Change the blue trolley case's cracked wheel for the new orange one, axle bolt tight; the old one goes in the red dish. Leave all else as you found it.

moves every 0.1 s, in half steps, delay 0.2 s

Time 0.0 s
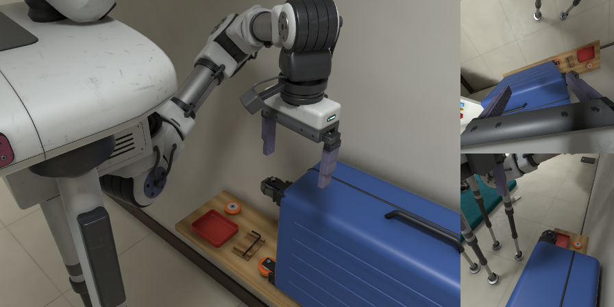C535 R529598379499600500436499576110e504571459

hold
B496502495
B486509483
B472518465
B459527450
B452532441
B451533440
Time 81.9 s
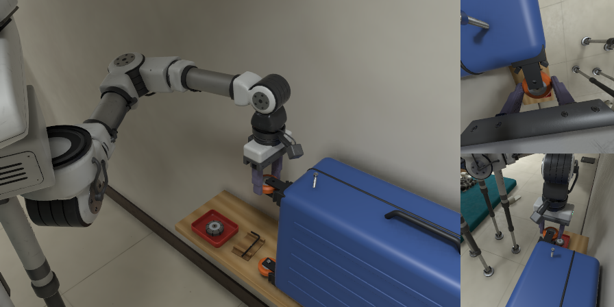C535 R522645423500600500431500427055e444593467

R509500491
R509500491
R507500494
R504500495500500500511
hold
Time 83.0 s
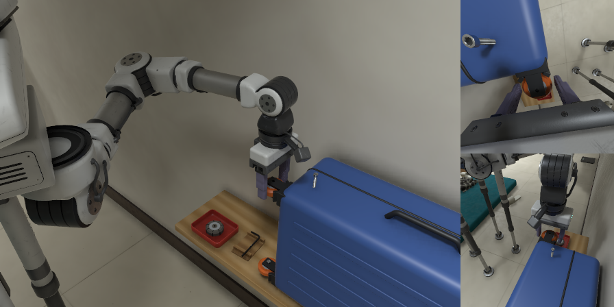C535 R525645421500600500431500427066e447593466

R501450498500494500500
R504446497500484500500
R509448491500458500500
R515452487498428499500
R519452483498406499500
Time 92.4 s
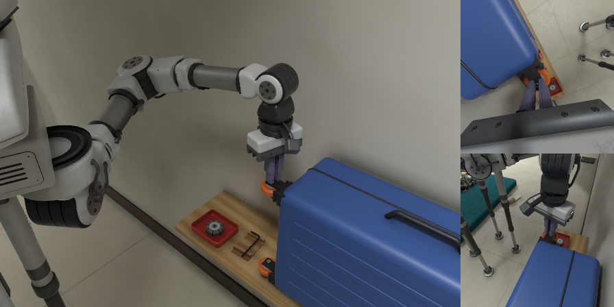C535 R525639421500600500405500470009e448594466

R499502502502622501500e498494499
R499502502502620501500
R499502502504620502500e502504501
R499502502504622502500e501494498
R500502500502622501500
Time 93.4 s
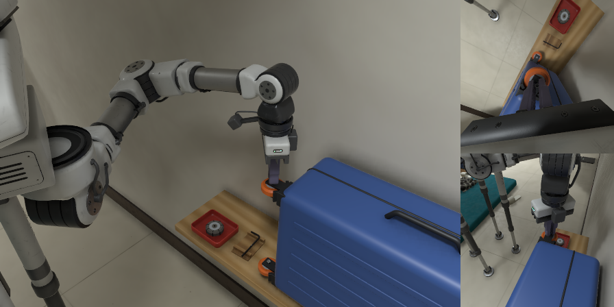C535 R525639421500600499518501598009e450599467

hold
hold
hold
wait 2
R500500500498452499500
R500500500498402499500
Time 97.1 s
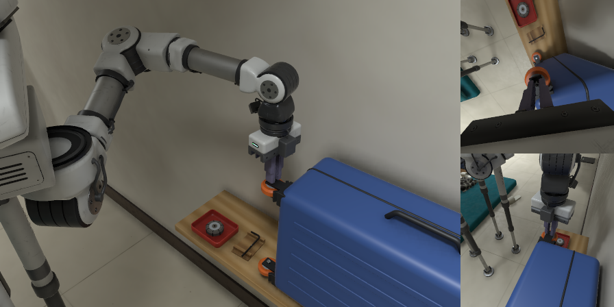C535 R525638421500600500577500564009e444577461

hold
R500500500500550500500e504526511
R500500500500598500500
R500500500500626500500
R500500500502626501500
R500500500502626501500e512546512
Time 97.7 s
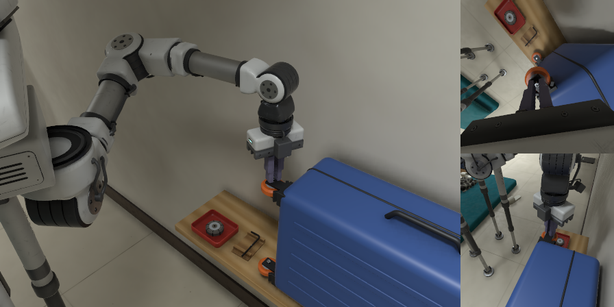C535 R525638421500600500599500516009e445583464

R500500500502626501500
R500500500502628501500
R500500500502628501500
R500500500502628501500e504512502
R500500500502628501500e499506502
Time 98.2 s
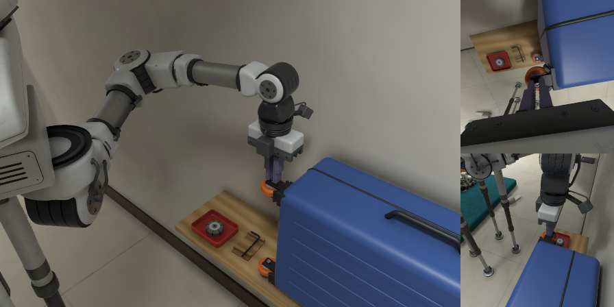C535 R525638421500600500559500419009e448593466

R500500500502628501500e502506501
R500500500502628501500e498494499
R500500500502628501500
R500500500502626501500e502504501
R500500500502628501500e500498500
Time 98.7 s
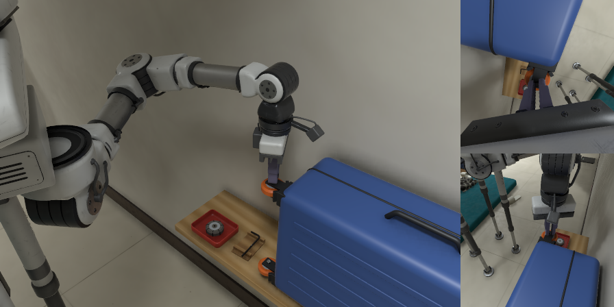C535 R525638421501600500455500411009e448593466

R500500500502628501500
R500500500502628501500e498494499
R500500500502626501500e498496499
R500500500502626501500
R500500500502628501500e500498500
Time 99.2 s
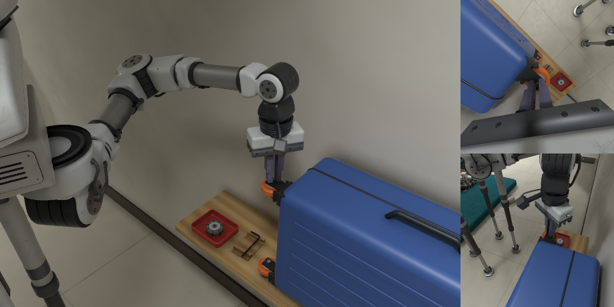C535 R525638421500600500400500500009e448593466

R500500500502628501500
R500500500502628501500e500498500
R500500500502628501500e499490497
R500500500502628501500
R500500500502628501500
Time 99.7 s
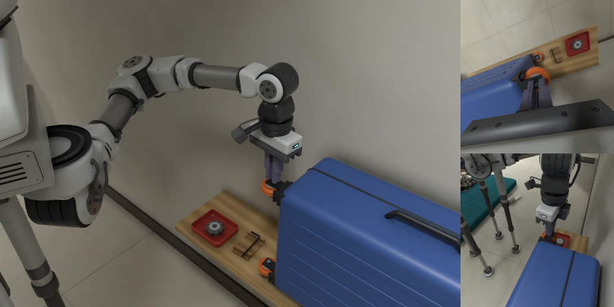C535 R525638421500600499455501589009e448594466

R500500500502620501510
R500500500502580501507
R500500500500536500500
hold
R500500500500502500500
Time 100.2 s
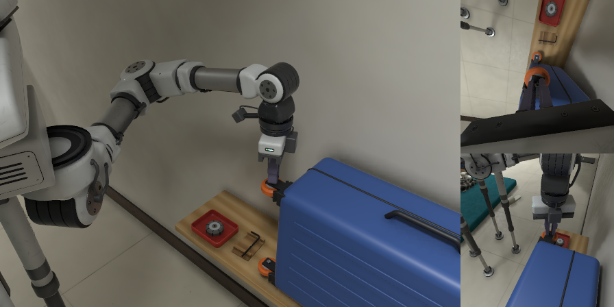C535 R525638421500600500532500595016e450598467

hold
hold
hold
hold
R500500500500450500500
R500500500500402500500
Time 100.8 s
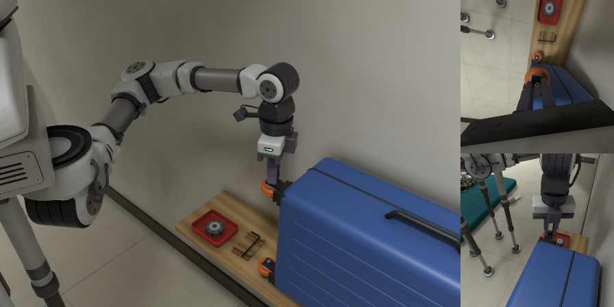C535 R525638421500600500533500594016e450598467

R500500500498374499500
R500500500498372499500
R499500502498372499500e486458493
R500498500500372500500
R500498500498372499500
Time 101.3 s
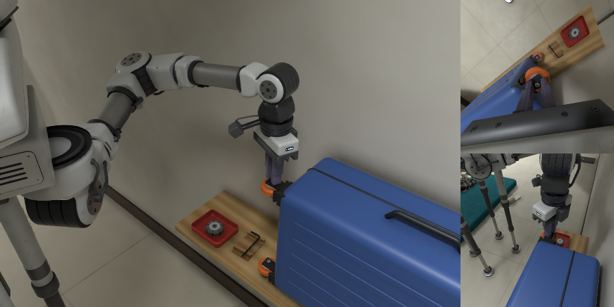C535 R525638421500600500441500580016e447591465

R500500500498372499500
R500502500498372499500
R500500500498372499500e495486496
R500500500498372499500e498496499
R500500500498374499500e500510504
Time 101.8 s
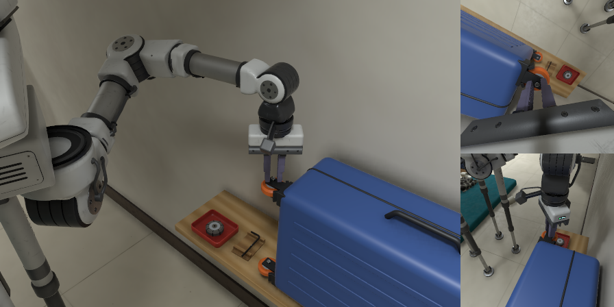C535 R525638421500600500401500483016e445581463

R500500500500374500500
R498500499498372499500e500504500
R500498500498372499500e498498499
R500500500498372499500e502516505
R500500500500372500500e501496498
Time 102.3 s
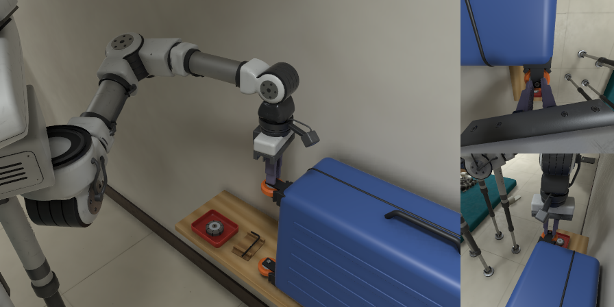C535 R525638421500600499481499402016e445582463

R500502500500372500500e500500500
R500500500498372499500e498496499
R500498500498372499500e501506503
R500500500498372499500e500502500
R500500500500372500500e499492497
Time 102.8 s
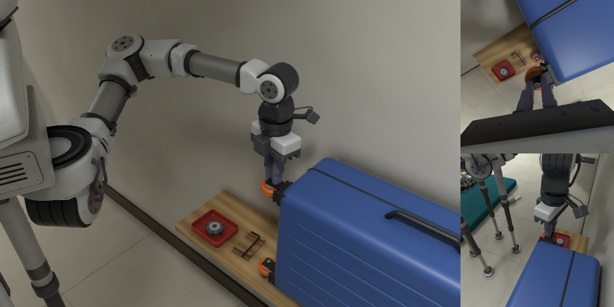C535 R525638421500600500572500431016e445582463

R500500500500372500500e500498500
R500498500498372499500
R500502500498372499500e494478493
R500500500498380499484e497492496
R500500500500420500500
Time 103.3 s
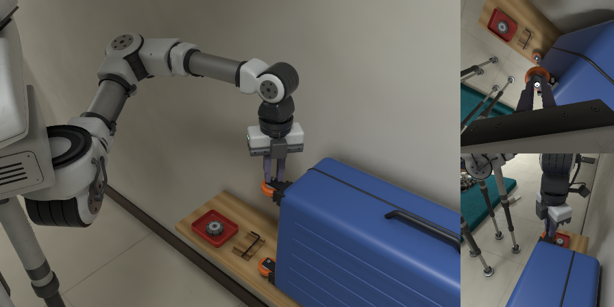C535 R525638421500600500594500533016e445579462

R500500500500464500500e503510504
hold
R500500500500498500500
hold
hold
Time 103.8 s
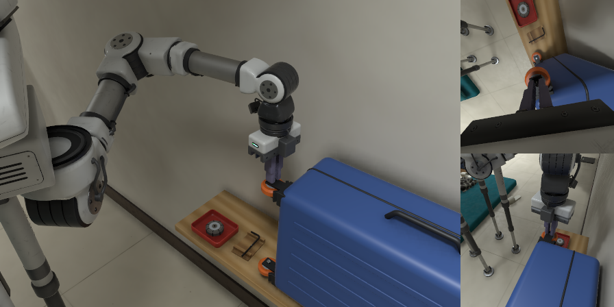C535 R525638421500600500576500565008e445580463

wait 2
R500500500500550500500
R500500500500598500500
R500500500502626501500
R500500500502628501500
R500500500502628501500e513546510
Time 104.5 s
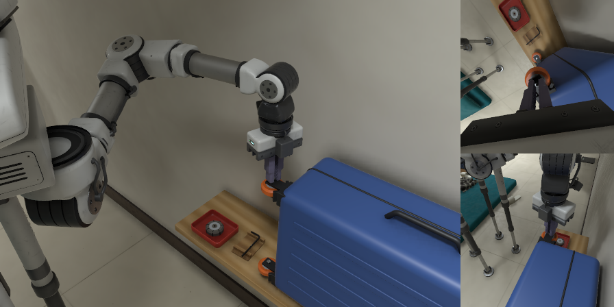C535 R525638421500600500596500528008e446585464

R498500499502628501500
R498500499502628501500
R498500499502628501500e504512502
R498500499502628501500e500502500
R498500499502628501500
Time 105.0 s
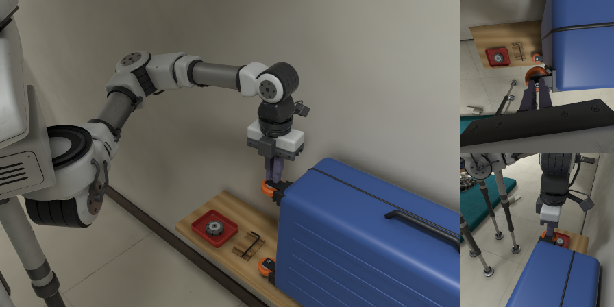C535 R525638421500600500568500427008e448594466

R498500499501628503500e498494499
R498500499501628503500
R497500501502628501500e503502499
R497500501502628501500e498496499
R497500501502628501500
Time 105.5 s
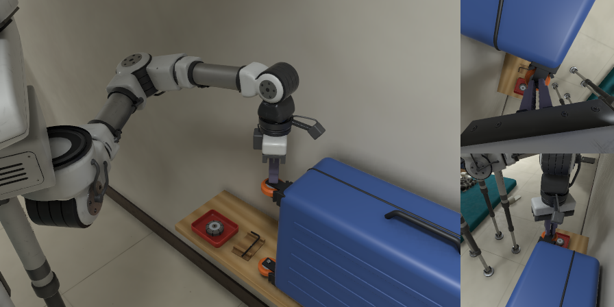C535 R525638421500600500465500406008e448595466

R499500502502628501500e498494499
R499500502502628501500e501494498
R499500502504628502500
R499500502504628502500e503498499
R499500502502628501500e498494499
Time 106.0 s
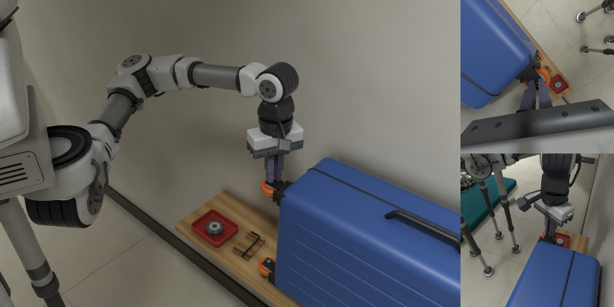C535 R525638421501600499401500489008e448594466

R499500502502628501500
R499500502502628501500e498494499
R500500500502628501500
R500500500503628499500
R500500500502628501500
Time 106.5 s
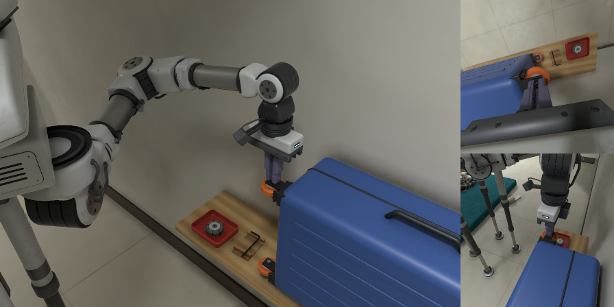C535 R525638421500600499446501584008e448594466

R500500500502620501510
R500500500502582501508
R500500500500538500500
hold
hold
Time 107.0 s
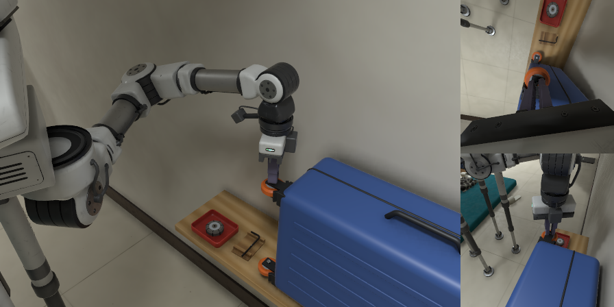C535 R525638421500600500533500594018e450600467

hold
hold
hold
R500500500501452498500
R500500500501402498500e490470498
R500500500500374500500
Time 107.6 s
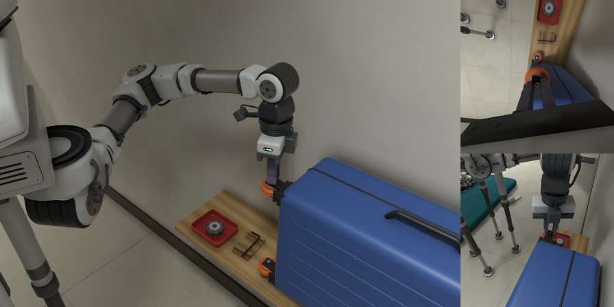C535 R525638421500600499533501594016e450600467

R500500500498372499500
R500500500498372499500
R500500500498372499500
R500500500498372499500e486456491
R500500500498372499500
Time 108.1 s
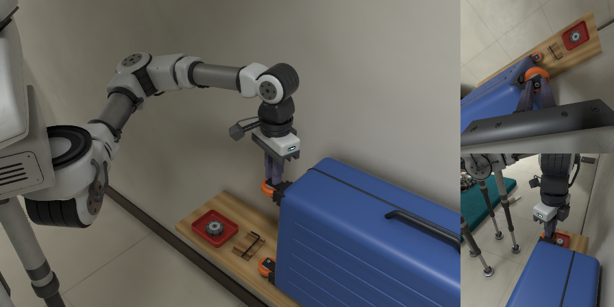C535 R525638421500600500433500574016e448591465

R500500500498372499500
R500500500498372499500e491468491
R500500500499372497500e495488497
R500500500499372497500
R500500500498372499500e499504502
